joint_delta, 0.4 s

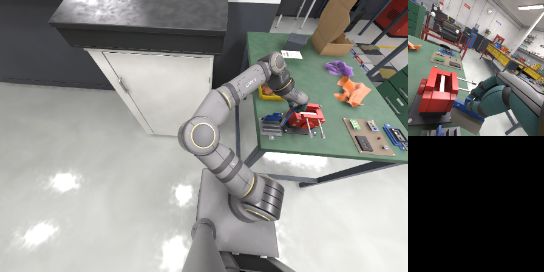R joints -70 59 -105 109 9 71 93, 388 -149 153, 15 -33 -93, -57 -80 19, 0, tips 13 34 104, 20 45 105, 6 45 105. Torso joints 429. Base. Camera 5 166 563, 48 5 -87, 10 -100 0

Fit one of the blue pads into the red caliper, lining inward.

R451208430497457332136500t505535478i496482491m498482489 B500500500
